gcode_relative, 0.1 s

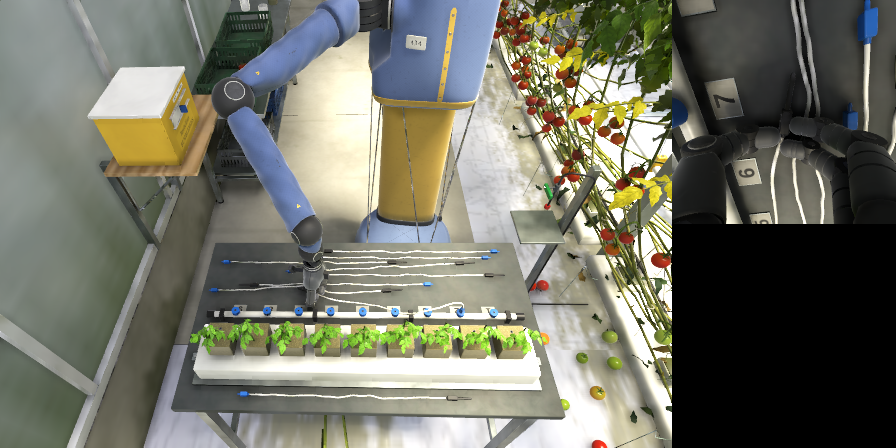R 782 -313 782, 0 0 -100, -100 9 0, 4, tips 0 -16 158, 15 15 159, -15 6 160. Base. Camera 1507 -84 2056, -63 -13 -77, -15 99 -4

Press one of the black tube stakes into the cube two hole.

G91 G1 X0.1 Y0.5 Z7.6 A0.0 B0.0 C0.0 S0.0
